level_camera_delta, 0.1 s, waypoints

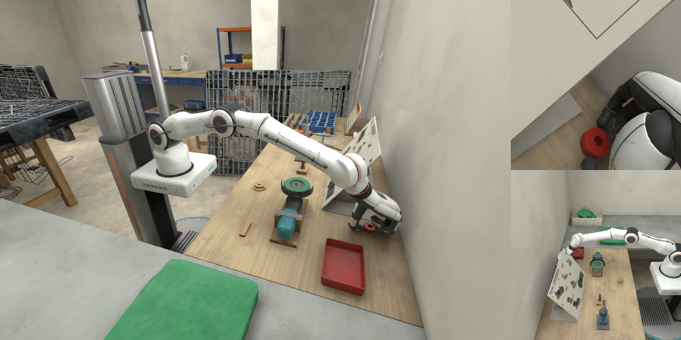R 384 588 589, 1 100 0, 100 -1 4, 31, tips 23 30 158, 23 103 160, 9 62 105, -14 58 94, -30 55 85. Base. Camera 590, -1 50 87, 100 2 0

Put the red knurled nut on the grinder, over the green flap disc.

R499499500499501500493t501505496i501493497m500500500r500500499l500500500 B501499500
